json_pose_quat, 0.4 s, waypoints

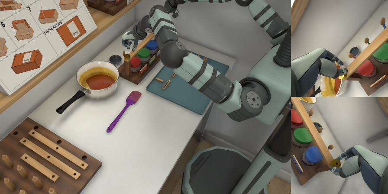R 687 -73 151, -1 0 -100, 90 43 -1, 13, tips 13 21 104, 13 55 105, 6 38 53, -8 36 47. L 644 178 173, 0 0 -100, -98 -18 0, 5, tips 13 -27 105, 13 -52 106, 5 -37 62, -8 -34 56. Base. Camera -48 888 971, 42 -50 -76, -74 -67 3
{"right": {"position": [0.687, -0.073, 0.151], "rotation": [0.005, -0.533, -0.846, 0.002], "gripper": 0.013, "thumb": [0.013, 0.021, 0.104], "index": [0.013, 0.055, 0.105], "middle": [0.006, 0.038, 0.053], "ring": [-0.008, 0.036, 0.047]}, "left": {"position": [0.644, 0.178, 0.173], "rotation": [0.003, -0.769, 0.639, 0.000], "gripper": 0.005, "thumb": [0.013, -0.027, 0.105], "index": [0.013, -0.052, 0.106], "middle": [0.005, -0.037, 0.062], "ring": [-0.008, -0.034, 0.056]}, "base": [0.000, 0.000, 0.000]}

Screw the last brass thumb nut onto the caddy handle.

{"right": {"position": [0.688, -0.074, 0.149], "rotation": [0.005, -0.532, -0.847, 0.002], "gripper": 0.000, "thumb": [0.015, 0.032, 0.101], "index": [0.014, 0.046, 0.103]}, "left": {"position": [0.645, 0.178, 0.172], "rotation": [0.002, -0.769, 0.639, 0.000], "ring": [-0.008, -0.035, 0.056]}}
